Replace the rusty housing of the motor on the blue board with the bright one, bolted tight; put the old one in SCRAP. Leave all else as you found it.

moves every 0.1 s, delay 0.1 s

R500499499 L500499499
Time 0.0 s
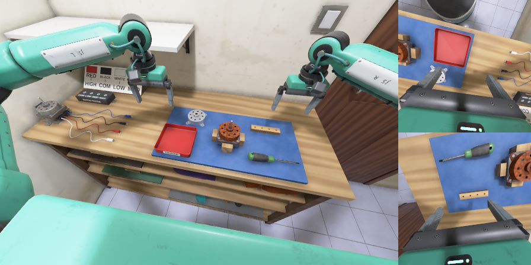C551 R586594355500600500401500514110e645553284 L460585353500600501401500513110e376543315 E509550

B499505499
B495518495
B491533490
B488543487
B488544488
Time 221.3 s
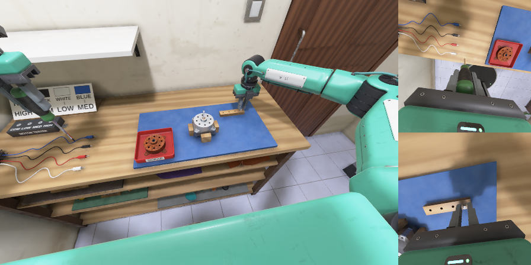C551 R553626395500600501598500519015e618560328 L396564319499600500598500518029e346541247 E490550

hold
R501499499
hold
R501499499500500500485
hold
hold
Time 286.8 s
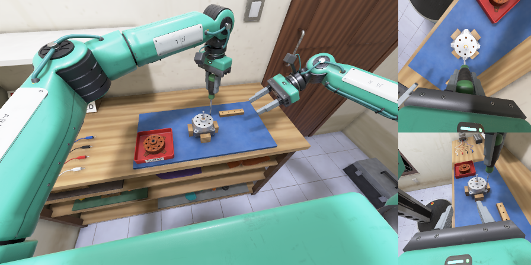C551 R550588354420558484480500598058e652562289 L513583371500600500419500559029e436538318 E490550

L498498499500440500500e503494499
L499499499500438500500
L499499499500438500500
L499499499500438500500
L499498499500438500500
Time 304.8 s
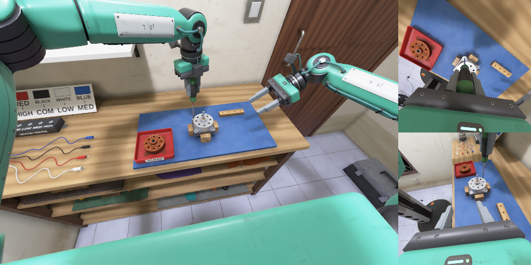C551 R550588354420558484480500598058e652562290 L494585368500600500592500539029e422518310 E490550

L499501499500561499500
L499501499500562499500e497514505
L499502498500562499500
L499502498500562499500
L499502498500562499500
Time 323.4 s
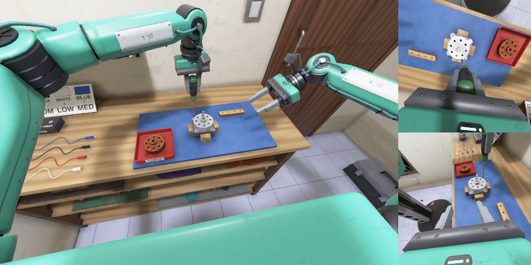C551 R550588354420558484480500598058e652562289 L494581368500600500408500462029e418531314 E490550

L500483494500445500500e503482495
L502492489500442500500
L503497484500442500500
L504498481500442500500
L505498479500442500500
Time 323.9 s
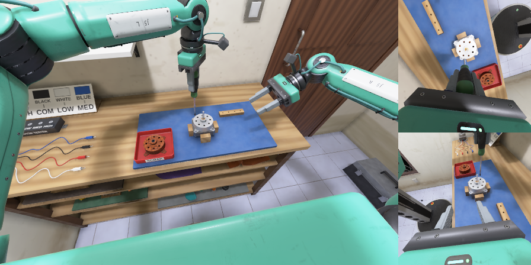C551 R550588354420558484480500598058e652562290 L496577363500600500484500401029e417523311 E490550

L506498478500442500500e501482493
L507498477500442500500e502479491
L508498477500442500500e505480492
L513498484500442499500e513483495
L520498494500442499500e523485497
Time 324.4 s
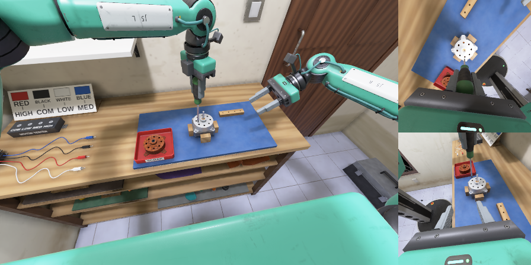C551 R550588354420558484480500598058e652562290 L501577353501600500577500436029e419512307 E490550

L523499499499441500500e530486498
L523500500499442500500e531486497
L520499499500442500500
L518499499501442500500
L515498499501442500500
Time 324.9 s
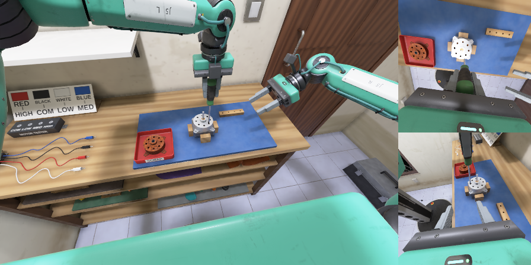C551 R550589354420558484480500598058e652562290 L512577353500600500594500535029e433504305 E490550

L513500499500442500500
L507507499500442500500
L502514499500446499500
L499511499500465499500
L498504499500486500500
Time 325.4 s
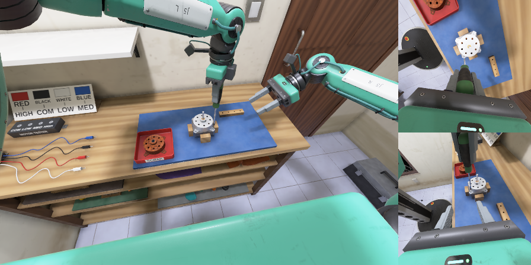C551 R550589354420558484480500598058e652562290 L516582353501600500529500596029e442499302 E490550

hold
hold
L498500498500487499500e505497497
L497503497500474499500
L497504497500468499500
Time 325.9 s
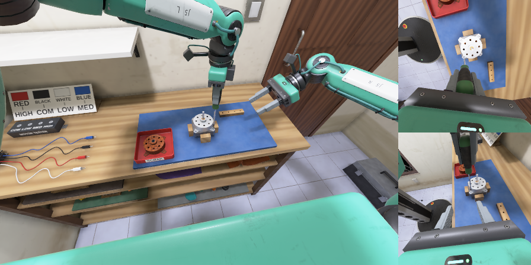C551 R550588354420558484480500598058e652562290 L515582353501600500509500600029e444497300 E490550

L498504498500470500500
L499505499500481500500
L500506499500497500500
L499504498500524500500
L499501498500548500500
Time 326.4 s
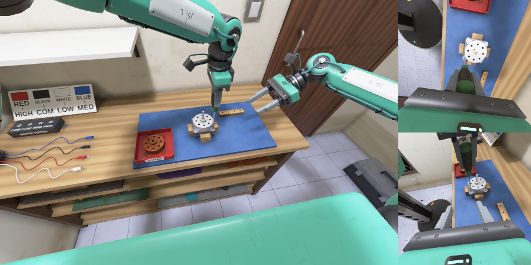C551 R550588354420558484480500598058e652562290 L515585352500600500494500600029e445497300 E490550

L498500499500560500500
L499500499500562500500
L499500498500562500500
L499501498500562500500
L499501498500562500500
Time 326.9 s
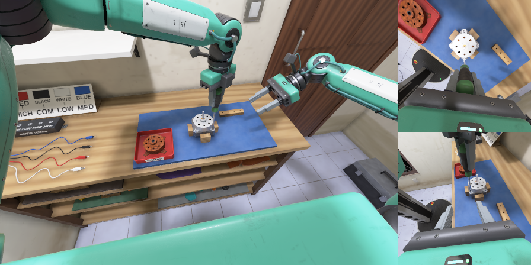C551 R550588354420558484480500598058e652562290 L515585352500600500586500551029e437507307 E490550

L498501498499562500500e492521511
L498501498499563500500
L498501498499563500500
L499501498500562500500
L499501498500562501500
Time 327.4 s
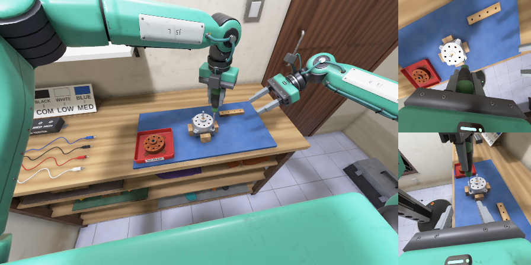C551 R550588354420558484480500598058e652562290 L515585353500600500583500444029e432516311 E490550

L499502498500563501500e499517507
L498502498500563501500
L498502498500562500500
L498502499499562500500
L499502499499563501500
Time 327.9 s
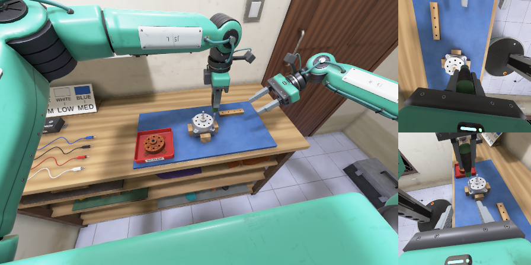C551 R550588354420558484480500598058e652562290 L515585353500600501486501401029e430524314 E490550

L499502499500563501500e501514505
L499502498500562501500
L499501498500558500500
L499495498500538500500
L499488499500511500500
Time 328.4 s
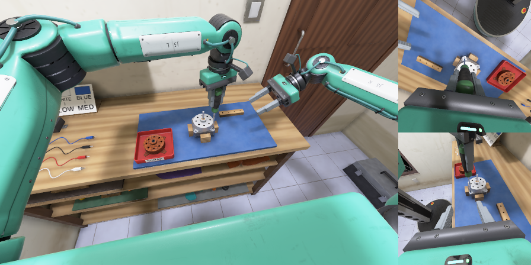C551 R550589354420558484480500598058e652562290 L515585353500600501410500457029e429530316 E490550

L499488498500480500500
L500493497500456500500e504487496
L499498498500444500500
L499498499500442500500
L499499499500442500500
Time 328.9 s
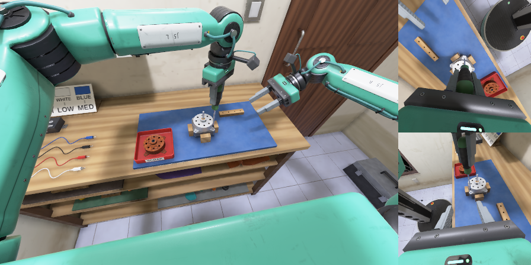C551 R550588354420558484480500598058e652562290 L515582352499600500459500409029e430524314 E490550

L499499499500443500500
L499499499500442500500e505487495
L499498499500442500500
L499498499500442500500
L499498499500442500500
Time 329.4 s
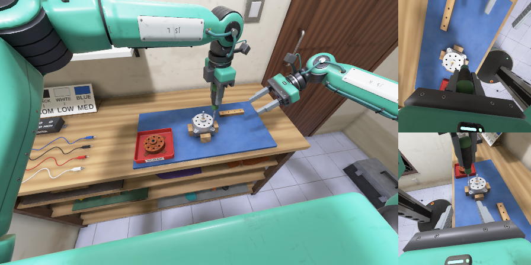C551 R550588354420558484480500598058e652562290 L515582352499600499558500419029e432517312 E490550

L499499499500442500500e507485494
L499498499501442500500
L499498498501442500500
L499499498500446500500
L500499499500466500500
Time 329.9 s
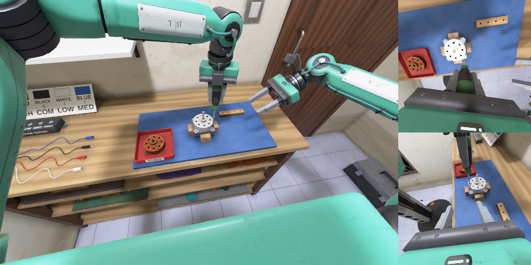C551 R550589354420558484480500598058e652562290 L515582352500600500600500507029e435509308 E490550

L499499499500487500500
L499498499
hold
L499498499500500500500
hold
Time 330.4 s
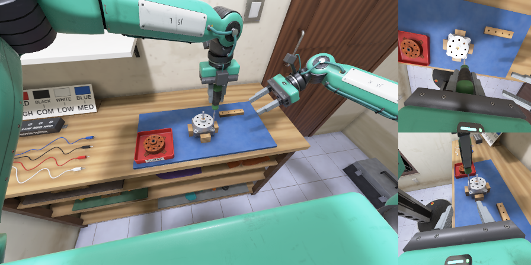C551 R550589354420558484480500598058e652562290 L515582352500600499598500519029e435508307 E490550

L499502499500489500500
L500506499501471500500
L500508498501468500500
L500507498500482500500
L499505498500508500500e502505503
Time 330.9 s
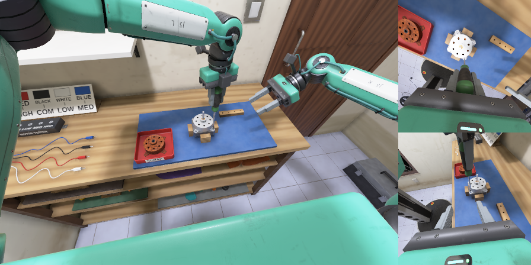C551 R550589354420558484480500598058e652562290 L515585352500600500586500551029e437507307 E490550

L499503499500537500500e497512506
L499501498500556500500
L499502499500562500500
L499502499499563499500
L499502499499563499500
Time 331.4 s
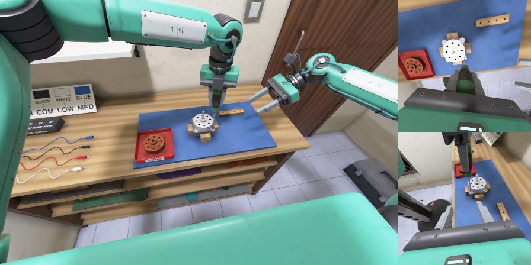C551 R550588354420558484480500598058e652562290 L515585353500600500594500466029e434514310 E490550

L499502498500563499500
L499502498500564499500e495517507
L499502498500564499500
L499502498500563500500
L500502498500563500500
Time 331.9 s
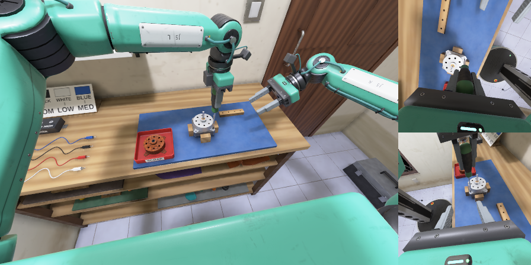C551 R550588354420558484480500598058e652562290 L515585352500600501510501400029e431522313 E490550

L499502499499563499500
L499503499499564499500
L499503498499564499500
L500503498499564499500e499514504
L500503498499563500500
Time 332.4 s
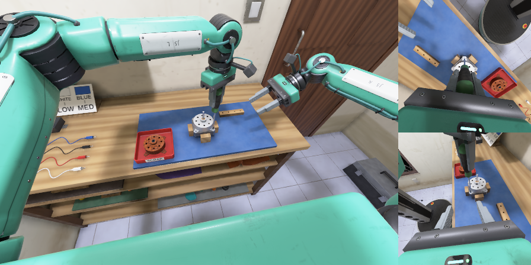C551 R550588354420558484480500598058e652562290 L515585353500600501414500448029e429529316 E490550

L500503498499563500500
L500503498499564499500
L499503498499564499500
L499503498499563499500
L500499498499550499500
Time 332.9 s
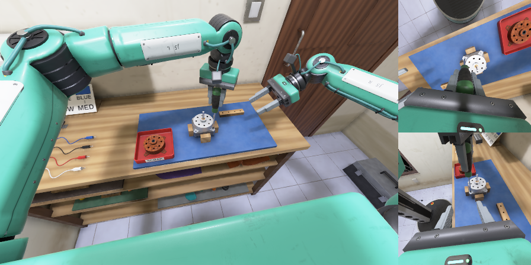C551 R550589354420558484480500598058e652562290 L515585353500600501416499554029e429535317 E490550

L500492498499526500500
L500488498499495500500
L499490498499464499500e502490498
L499496498500445500500e501489497
L499498499500439500500e502489497
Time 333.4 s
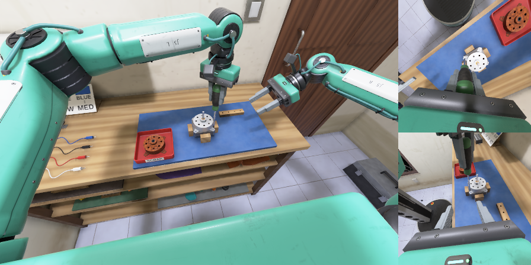C551 R550588354420558484480500598058e652562290 L515582352500600500406500535029e429532316 E490550

L499499499500438500500
L499499499500438500500
L499499498500437500500
L499499498500437500500
L499498499500438500500e504486496
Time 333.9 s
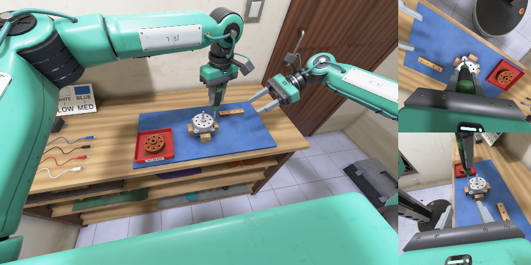C551 R550588354420558484480500598058e652562290 L515582352500600500428500431029e430527315 E490550

L499498499500438500500
L499498499500438500500
L499499499500437500500
L499498499500437500500e506485494
L499498499500438500500
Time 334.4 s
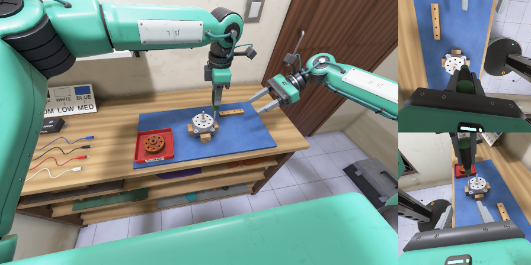C551 R550588354420558484480500598058e652562290 L515582352500600499531499405029e431519312 E490550

L499498499501438500500
L499499499500438500500
L499499499500437500500
L499498499500437500500e511482491
L499498498500438500500
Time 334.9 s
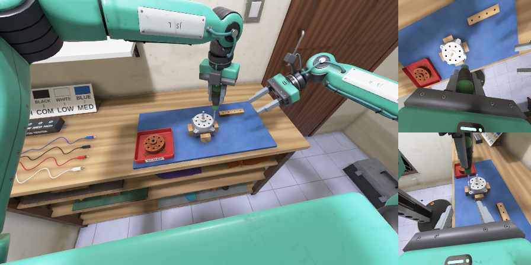C551 R550588354420558484480500598058e652562290 L515582352500600500599500487029e435510308 E490550

L499498498500438500500
L499499499500451500500
L499499499500475500500
L499499499500493500500
hold
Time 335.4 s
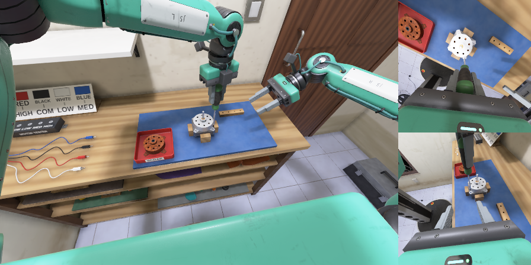C551 R550588354420558484480500598058e652562290 L515582352500600500586500551029e438504305 E490550

hold
L499502499500481500500
L499505499500465500500
L499507499500473500500
L499507499500494500500
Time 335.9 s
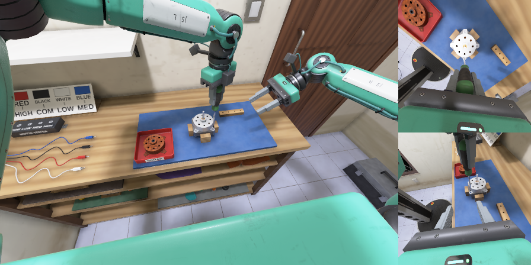C551 R550588354420558484480500598058e652562290 L515584353500600500565500576029e440502304 E490550

L499505499500523500500e498509506
L499502498500547500500e493515510
L499501498500559500500
L499501499500562500500
L498501499500563500500
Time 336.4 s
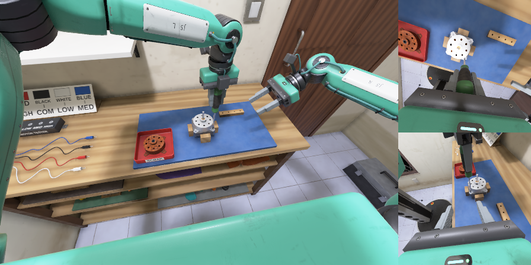C551 R550589354420558484480500598058e652562290 L515586353500600500599500511029e436509308 E490550

L498501499500563500500
L498501499500563500500e493520509
L499501499500563500500
L499501499500563500500
L499502499500563500500
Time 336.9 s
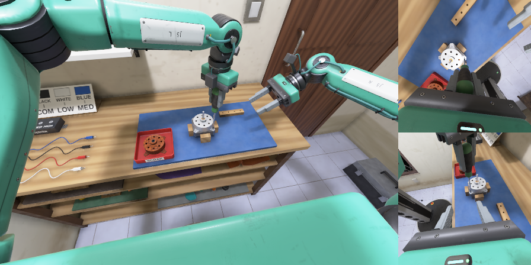C551 R550588354420558484480500598058e652562290 L515585353499600500553500415029e432518312 E490550

L498502499500563499500e496517507
L499502499500563499500
L499502498500563500500
L499502499500563500500
L499502499500562500500
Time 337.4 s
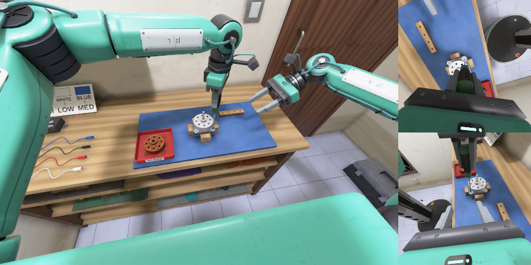C551 R550589354420558484480500598058e652562290 L515585353499600501447500415029e430526315 E490550

L499502499499562499500
L499502498500563499500e499514504
L499502498500563499500
L500502498500563500500
L500502499499563500500
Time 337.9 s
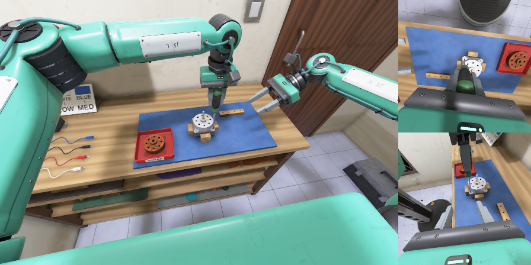C551 R550588354420558484480500598058e652562290 L515585353500600501400500509029e429532317 E490550

L500502499499563500500
L499501498499559499500e499509502
L499495498500538499500
L500488498500512500500
L500488498499479500500
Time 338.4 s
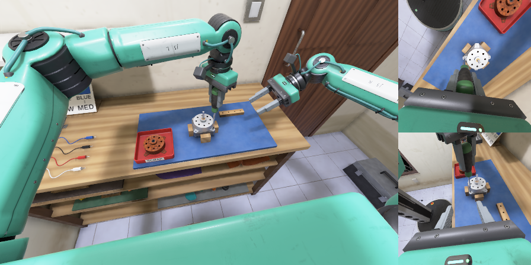C551 R550588354420558484480500598058e652562290 L515583353500600501434500575029e429534317 E490550

L500494498499453500500
L499498499500440500500
L498498499500438500500
L498499499500438500500
L499499499501437500500e503488497
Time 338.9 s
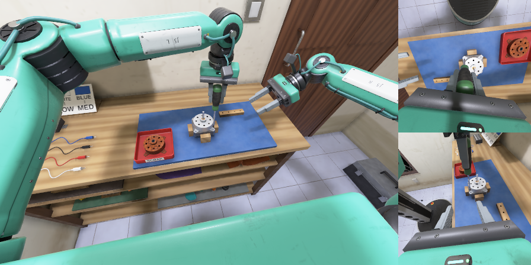C551 R550588354420558484480500598058e652562290 L515582353500600500401500487029e429530316 E490550

L500499498500437500500
L499498498500438500500
L499498499500438500500e503487495
L499498499500438500500
L499498499500437500500
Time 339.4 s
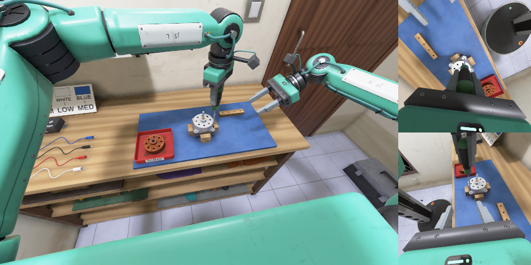C551 R550588354420558484480500598058e652562290 L515582352500600500468500405029e431522313 E490550

L499499499500437500500
L499498499501438500500e506484494
L499498499501438500500
L499498499500437500500
L499499499500437500500
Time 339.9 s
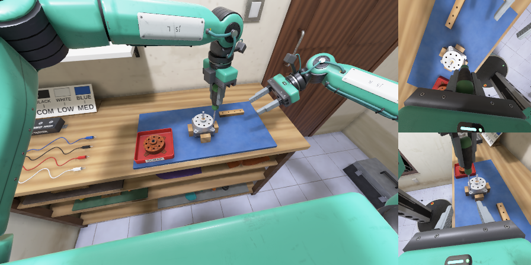C551 R550588354420558484480500598058e652562290 L515582353500600500572500431029e433514310 E490550

L499499499500438500500e510483492
L499498498500438500500
L499498498500438500500
L499498499500442500500
L499499499500462500500
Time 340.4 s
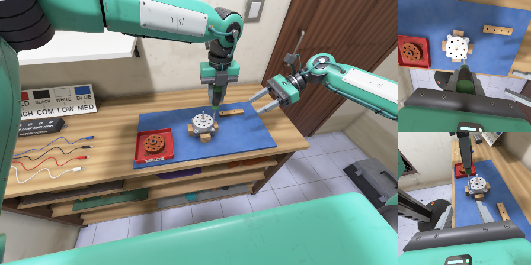C551 R550589354420558484480500598058e652562290 L515582352500600500595500532029e437505306 E490550

hold
L499499499
L499498499500500500500
L499499499500497500500
L499502498501481499500e507494496
